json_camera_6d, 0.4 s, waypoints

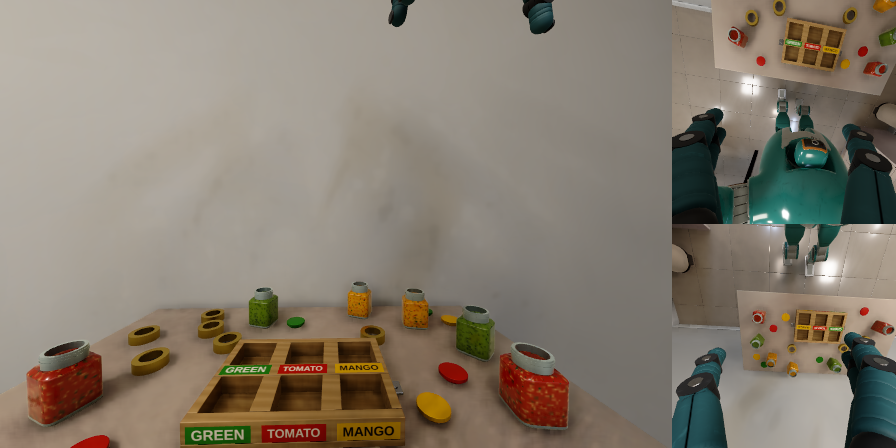R 135 -211 218, 0 100 3, -99 0 -13, 126, tips 0 -75 146, 12 74 147, -12 74 147. L -133 -214 137, 0 100 3, 99 0 14, 126, tips 0 75 145, 12 -74 147, -12 -74 147. Base. Head -8 2. Camera 246, 0 -100 -3
{"right": {"position": [0.135, -0.211, 0.218], "rotation": [0.134, 0.031, -0.991, -0.991, 0.002, -0.134], "gripper": 0.126, "thumb": [0.000, -0.075, 0.146], "index": [0.012, 0.074, 0.147], "middle": [-0.012, 0.074, 0.147]}, "left": {"position": [-0.133, -0.214, 0.137], "rotation": [-0.136, -0.028, 0.990, 0.991, -0.003, 0.136], "gripper": 0.126, "thumb": [0.000, 0.075, 0.145], "index": [0.012, -0.074, 0.147], "middle": [-0.012, -0.074, 0.147]}, "base": [0.000, 0.000, 0.000], "head": [-0.135, 0.033]}

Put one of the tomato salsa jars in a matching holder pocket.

{"right": {"position": [0.136, -0.213, 0.217], "rotation": [0.135, 0.034, -0.990, -0.991, 0.004, -0.134], "gripper": 0.126, "thumb": [0.000, -0.075, 0.146], "index": [0.012, 0.074, 0.147], "middle": [-0.012, 0.074, 0.147]}, "left": {"position": [-0.132, -0.216, 0.135], "rotation": [-0.135, -0.034, 0.990, 0.991, -0.004, 0.135], "gripper": 0.126, "thumb": [0.000, 0.075, 0.145], "index": [0.012, -0.074, 0.147], "middle": [-0.012, -0.074, 0.147]}, "base": [0.093, 0.024, -0.077], "head": [-0.135, 0.033]}
